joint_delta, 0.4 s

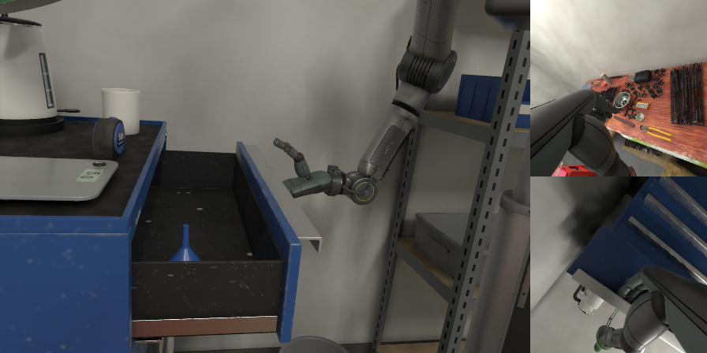R joints -54 16 73 -133 -73 -3, -42 -608 132, 50 -50 71, 49 -51 -71, 45, tips 18 24 148, 25 87 149, 5 87 149, -15 87 145, -32 90 130. L joints 37 15 99 12 -98 12, 729 265 299, 0 0 -100, -100 0 0, 114, tips 18 13 147, 25 -124 148, 5 -124 149, -15 -125 145, -33 -123 122. Torso joints 904. Camera 749 -82 340, -80 -54 -27, -57 81 8

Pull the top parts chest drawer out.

R518487449483474525517t500492500i500509500m500508500r500510500l499509500
